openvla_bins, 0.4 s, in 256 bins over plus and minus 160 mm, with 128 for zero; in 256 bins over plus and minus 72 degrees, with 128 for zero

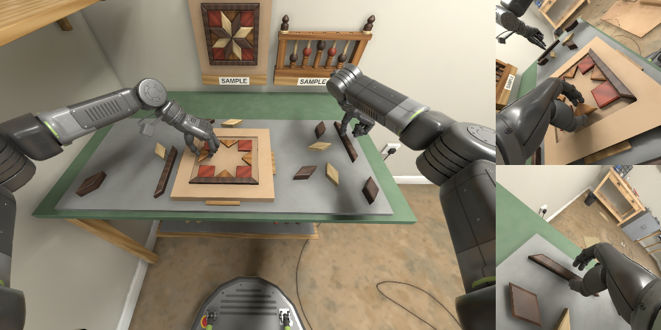R 367 -116 673, 0 63 78, 100 -2 2, 27, tips 15 26 125, 24 68 126, 7 68 125, -10 40 66, -21 39 59. L -142 -40 610, 0 62 78, -100 -1 1, 25, tips 15 -25 125, 24 -64 125, 6 -65 126, -10 -41 61, -21 -40 55. Base. Head 1 47. Camera 518, 0 -62 -78

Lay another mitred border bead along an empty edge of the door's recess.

128 138 141 129 128 128 72 128 128 128 128 128 128 128 128 128 128 128 128 128 128 128 130 134 136 129 127 129 26 128 128 128 128 128 128 128 128 128 128 128 128 128 128 128 128 128 128 128 128
